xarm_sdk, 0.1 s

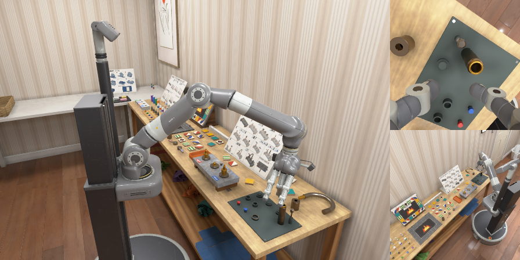R 669 -231 147, -5 -4 -100, -71 -70 6, 38, tips 0 -32 176, 30 125 157, 0 29 178, -30 124 157. Base. Camera 159 -1099 822, 14 91 -39, 99 -16 -1
arm.set_servo_cartesian([669.4, -231.3, 147.4, 176.4, 0.6, -45.7])
arm.set_gripper_position(213)
arm.move_thumb(0.0, -32.0, 176.1)
arm.move_index(30.3, 124.8, 157.0)
arm.move_middle(0.0, 29.4, 177.8)
arm.move_ring(-30.3, 124.4, 156.9)
base.move(0.0, 0.0, 0.0)

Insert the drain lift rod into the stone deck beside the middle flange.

arm.set_servo_cartesian([687.5, -267.5, 133.3, 176.8, 0.0, -44.2])
arm.move_thumb(0.0, -31.9, 176.2)
arm.move_index(30.3, 124.0, 157.6)
arm.move_middle(0.0, 30.1, 178.3)
arm.move_ring(-30.3, 124.2, 156.8)
